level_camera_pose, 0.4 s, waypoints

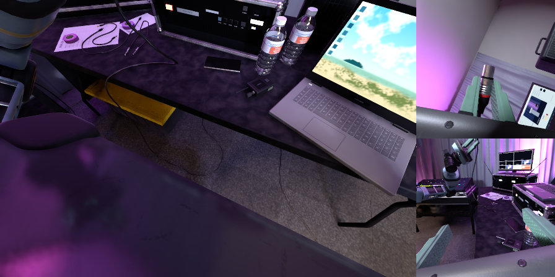R 376 79 202, -88 7 47, 45 -17 88, 110. L -54 -103 386, 68 -49 54, 38 87 31, 18. Head 25 61. Camera 401, 0 88 48, 100 0 0
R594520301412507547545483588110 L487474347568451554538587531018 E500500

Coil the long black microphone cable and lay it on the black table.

R594509301412507547545482587110 L487464347568451554538587531000
